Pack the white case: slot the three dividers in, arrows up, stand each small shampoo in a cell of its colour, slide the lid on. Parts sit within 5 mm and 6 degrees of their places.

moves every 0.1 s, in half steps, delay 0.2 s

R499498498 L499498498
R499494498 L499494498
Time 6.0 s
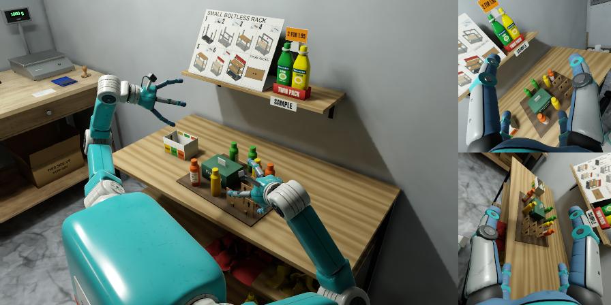C531 R516649448470546583593495536126t500427623i572500623m500572623r428500623e566685382 L454618523588535533544469416126t500573623i573500623m500427623r427500623e378659529

R499486498e504486492 L499486498e495490497
R499476498e506472485 L497476497e491480495
R497468497e503462482 L497468497e489470493
R496462498e503456482 L496460498e489462493
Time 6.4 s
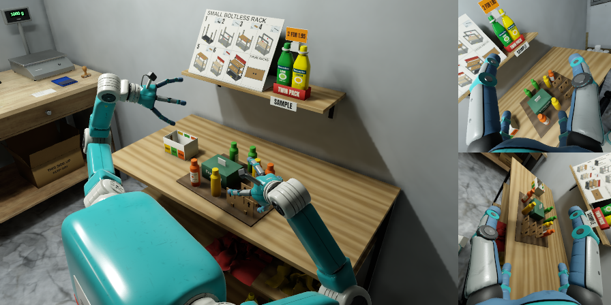C531 R516646448470546583593495536126t500427623i572500623m500572623r428500623e566681381 L454615523588535533544469416126t500573623i573500623m500427623r427500623e376656529

R499454498e503450485 L497454500e489454493
R499446498e503444487 L499446498e487448490
R499446498502500499500e501446489 L499448498e488448492
R499452498e501450489 L499452498e492454493
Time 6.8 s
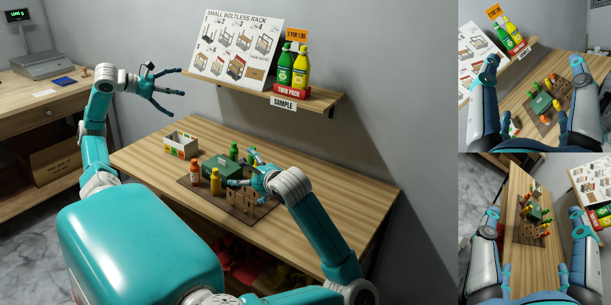C531 R516638448470546583593496536126t500427623i572500623m500572623r428500623e567673378 L454607523588535533544469416126t500573623i573500623m500427623r427500623e374649528

R500462500e500462490 L499462498e495464497
R500462500e499462493 L500462497e495464497
R499464498e499464493 L499464498e496466498
R499464498e499464493 L499462498e496468498
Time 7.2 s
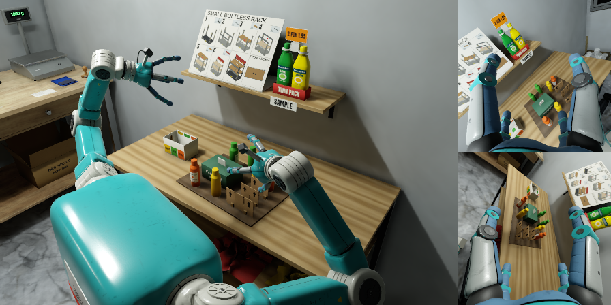C531 R516628448470546584593495536126t500427623i572500623m500572623r428500623e567660376 L454597523587535533544469416126t500573623i573500623m500427623r427500623e372637526

R499462498e499462493 L499462498e496466498
R499462498e499460493 L500460500e495464497
R499464498e499464493 L499464498e496466498
R500464500e499464493 L499464498e496468498
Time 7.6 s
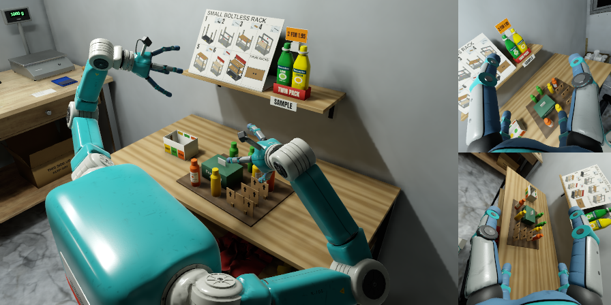C531 R516620448470546584593495536126t500427623i572500623m500572623r428500623e567652374 L454589523588535533544469416126t500573623i573500623m500427623r427500623e371628525

R500462500e499462493 L500462500e496466498
R499462498e499462493 L500462500e496464498
R499458498e501458494 L499458498e495460497
R499462498e499462496 L499462498e495464497
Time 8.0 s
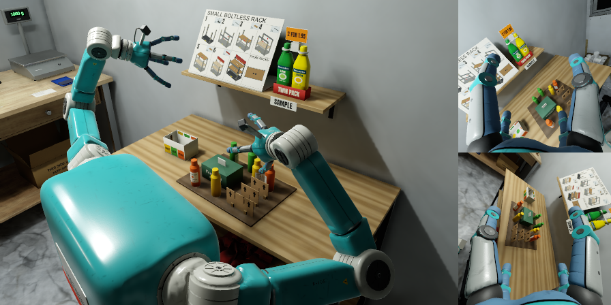C531 R516612448470546584593495536126t500427623i572500623m500572623r428500623e567643373 L454581523587535533544469416126t500573623i573500623m500427623r427500623e370620525

R499464498e499464496 L499464498e496466498
R497462500e501460494 L499460498e496464498
R500462500e501460494 L499460498e496464498
R500462500e501462494 L499464498e497466500
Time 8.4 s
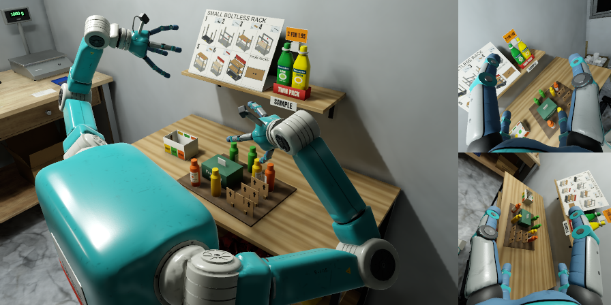C531 R516604448470546584593495536126t500427623i572500623m500572623r428500623e567635372 L454573523588535533544469416126t500573623i573500623m500427623r427500623e369612524

R499460498e501460494 L499462498e497464500
R499458498e501458494 L499458498e496460498
R499458498e501456494 L499456498e496458498
R499458498e501456494 L499458498e496460498
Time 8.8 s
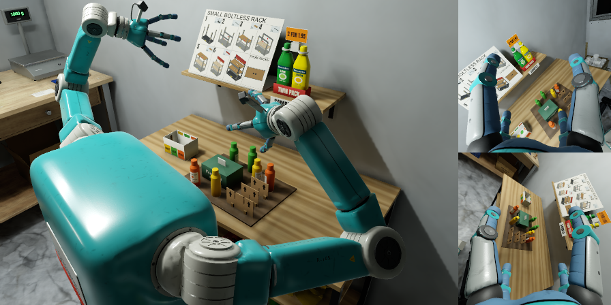C531 R516596448470546584593495536126t500427623i572500623m500572623r428500623e567626370 L454565523588535533544469416126t500573623i573500623m500427623r427500623e369603524

R499460498e502456493 L500460500e496462498
R499464498e502462493 L500464500e496466498
R500472500e501468492 L499472498e498474501
R499482498e502478490 L499482498e500486503
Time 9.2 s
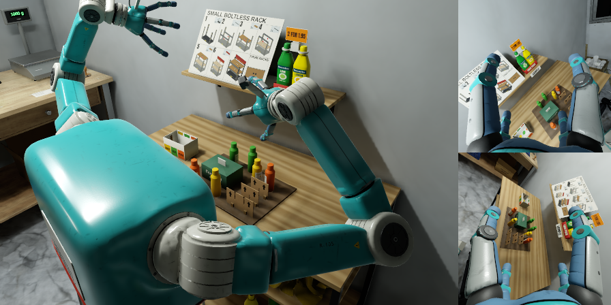C531 R516588448470546584593495536126t500427623i572500623m500572623r428500623e568616369 L454557523588535533544469416126t500573623i573500623m500427623r427500623e368595523

R499492498e502490493 Le500496503
hold
hold
hold
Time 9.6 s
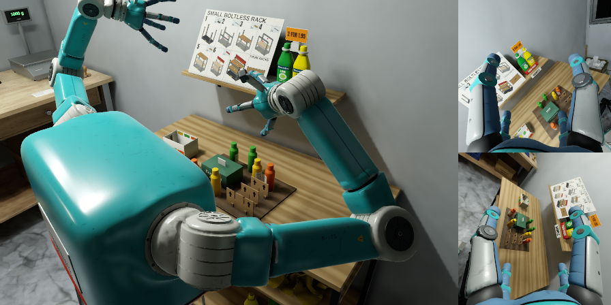C531 R516586448470546584593495536126t500427623i572500623m500572623r428500623e568613368 L454555523588535533544469416126t500573623i573500623m500427623r427500623e368593523

hold
B498500500
B490500500
B478500500
R491494492500500500500 B471500500
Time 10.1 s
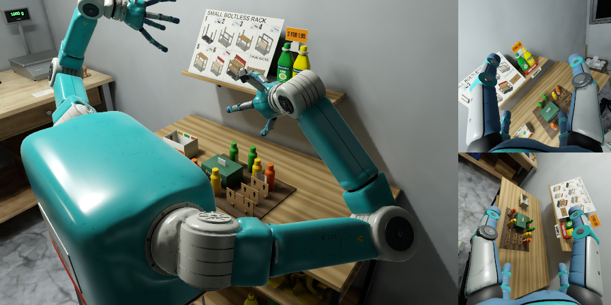C531 R515587447470546584593495536126t500427623i572500623m500572623r428500623e566613366 L454555522587536533544469416126t500573623i573500623m500427623r427500623e366593522

B474500500
hold
B497500497
B499500491
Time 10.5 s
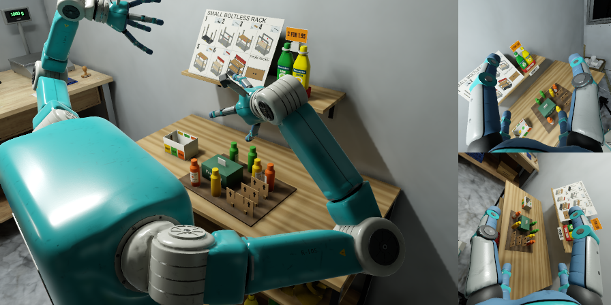C531 R505585439470546584593495536126t500427623i572500623m500572623r428500623e559613360 L444554514588534533544469416126t500573623i573500623m500427623r427500623e359593516

B499500483
B500499478
B500499473
B500498465
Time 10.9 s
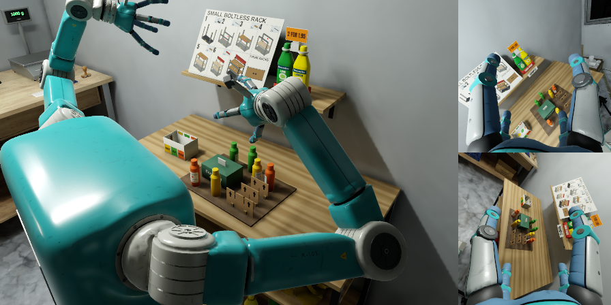C531 R508586437473546585594495533126t500427623i572500623m500572623r428500623e558613356 L449555515589535530541469414126t500573623i573500623m500427623r427500623e363593519

L508500504 B500498458
B500497454
B500496451
B500494446
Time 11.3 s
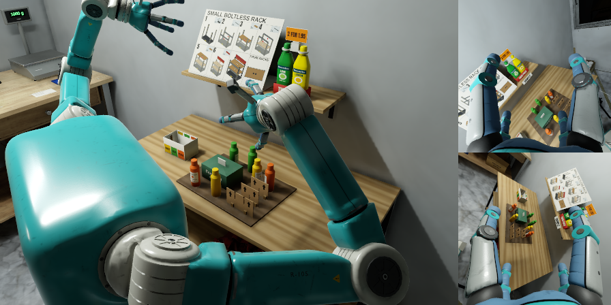C531 R514586429483546587598495521126t500427623i572500623m500572623r428500623e553613342 L464555513592535519531469410126t500573623i573500623m500427623r427500623e379593527

R504500499 L504498499 B500493439
B500492434
R499496498 B500490431
B501488428
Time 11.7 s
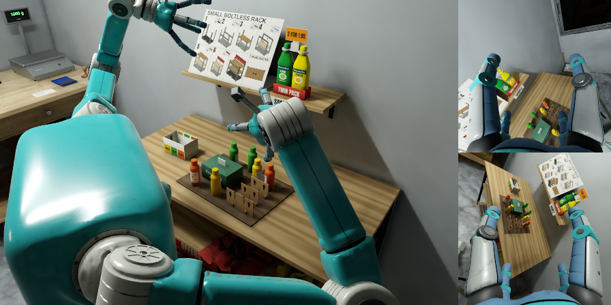C531 R519586416498546589600495504126t500427623i572500623m500572623r428500623e542614323 L485555507594535503515469406126t500573623i573500623m500427623r427500623e402593535

B502486423
R503500497 B502485422
L502498499 B502484421
B502481422
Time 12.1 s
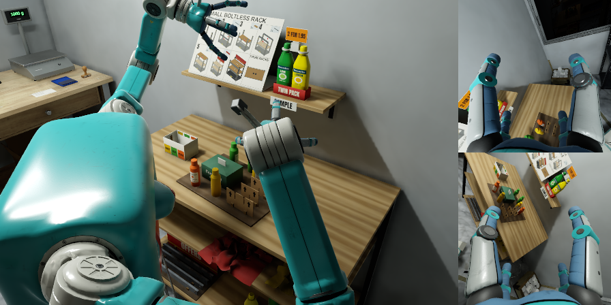C531 R523586397518546587598495482126t500427623i572500623m500572623r428500623e525613302 L510555493592535482494469405126t500573623i573500623m500427623r427500623e436593539

B502479424
B501477424
B500475422
B500472421
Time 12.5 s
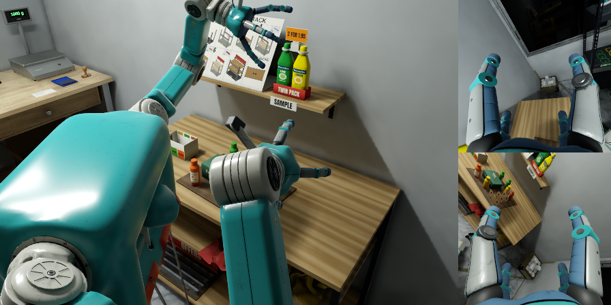C531 R523586376539546580591495458126t500427623i572500623m500572623r428500623e501614283 L534555472585535460470469410126t500573623i573500623m500427623r427500623e474592536

B501469422
R502498496 L502498496 B500468425
B500466430
B499463432
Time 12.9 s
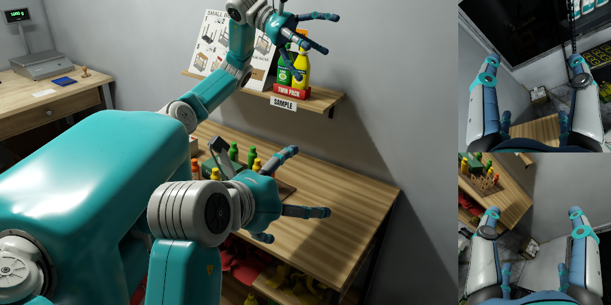C531 R519586357557546568579495438126t500427623i572500623m500572623r428500623e480613273 L552555448573535442450469419126t500573623i573500623m500427623r427500623e503592526

B499460437
B499458442
B498456442
B498454450
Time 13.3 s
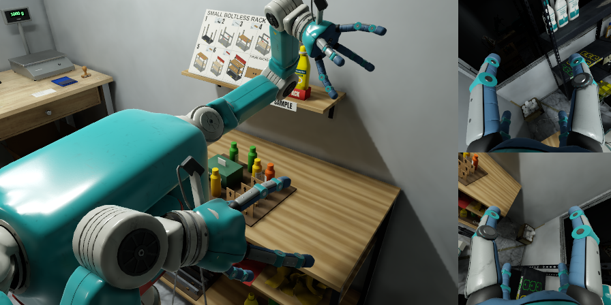C531 R509586337573546551559495420126t500427623i572500623m500572623r428500623e445613266 L566555415555535424430469435126t500573623i573500623m500427623r427500623e544592500

B497451454
L498498501 B497449456
B498448453
B499446445
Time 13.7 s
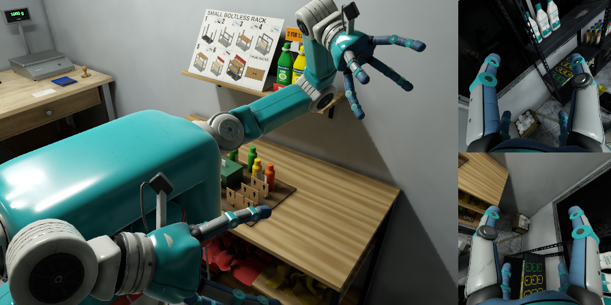C531 R503586327579546540547496412126t500427623i572500623m500572623r428500623e430613266 L570555397544535417422469446126t500573623i573500623m500427623r427500623e559592485

L497498497 B500445452
B502444458
B504443450
B506442466
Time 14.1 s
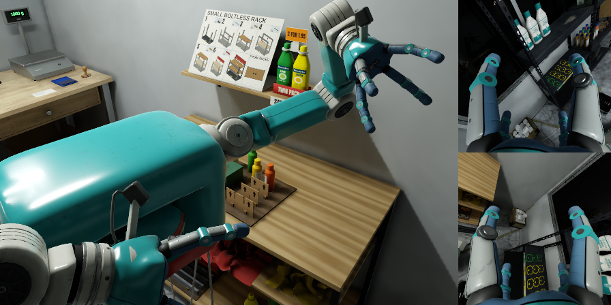C531 R495586321583546531537496407126t500427623i572500623m500572623r428500623e417613269 L570555383534535413416469455126t500573623i573500623m500427623r427500623e569592472

B507441496
L503498507 B506442503
B505442502
B504441504
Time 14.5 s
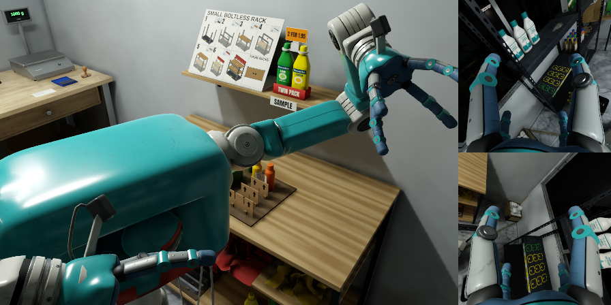C531 R487586314586546520525496403126t500427623i572500623m500572623r428500623e401614273 L569555366523535409411469466126t500573623i573500623m500427623r427500623e579592453

B500441510
B492441517
R502496512 B481444510
B474446513
